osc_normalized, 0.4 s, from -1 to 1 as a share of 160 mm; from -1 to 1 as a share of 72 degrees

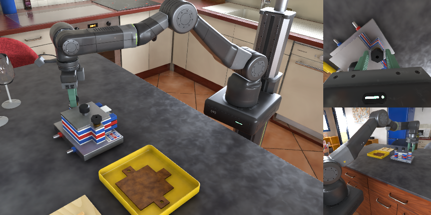R 708 -337 118, 0 0 -100, -61 -79 0, 42. Base. Camera 1164 431 628, -66 -54 -53, -65 76 4

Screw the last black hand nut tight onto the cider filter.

[0.000, 0.001, -0.001, -0.004, -0.001, 0.692, 0.23, 0.000, 0.000, 0.000]
